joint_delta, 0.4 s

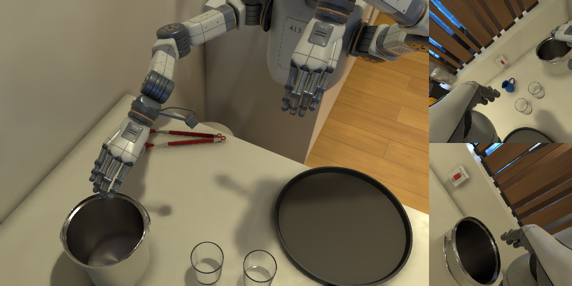R joints 88 30 -70 61 45 -55 17, 703 -207 255, 40 -24 -89, 91 24 34, 96, tips 15 -12 123, 21 106 124, 4 106 125, -13 107 122, -28 104 102. L joints 137 26 -89 71 97 -98 46, 465 96 470, 0 0 -100, -100 0 0, 96, tips 15 12 123, 21 -106 124, 4 -106 125, -13 -107 122, -28 -104 102. Torso joints 609. Camera 1076 233 1032, -56 -30 -77, -47 88 0

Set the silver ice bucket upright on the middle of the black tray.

R482477535476515478611500t500500500i500500500
